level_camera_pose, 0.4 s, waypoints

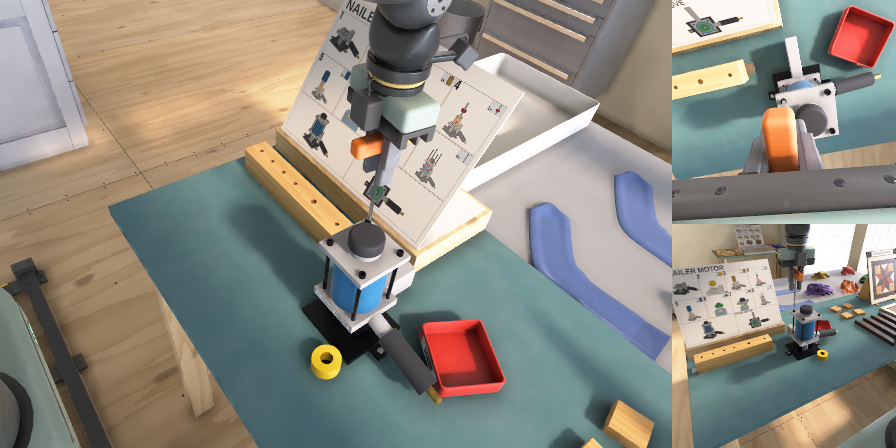R 89 377 479, 0 100 0, 51 0 -86, 19. Camera 1474, 7 71 70, 100 -9 0
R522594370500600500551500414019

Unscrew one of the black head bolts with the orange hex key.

R522594370500600500460500408000
